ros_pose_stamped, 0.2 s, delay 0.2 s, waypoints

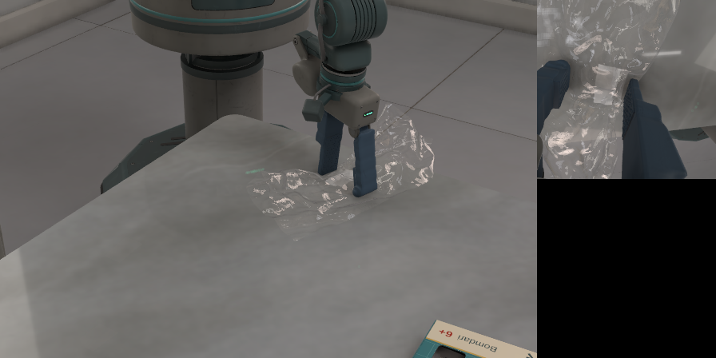R 494 87 463, -9 -5 -99, -90 -43 11, 67. Camera 1603 -235 1127, -84 17 -51, 20 98 0
pose: {position: {x: 0.4944, y: 0.0871, z: 0.4632}, orientation: {x: 0.845, y: -0.532, z: -0.027, w: 0.047}}
gripper: {position: 0.0665}

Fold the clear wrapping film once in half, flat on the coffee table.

pose: {position: {x: 0.4804, y: 0.0902, z: 0.4611}, orientation: {x: 0.910, y: -0.410, z: -0.025, w: 0.058}}
gripper: {position: 0.0661}
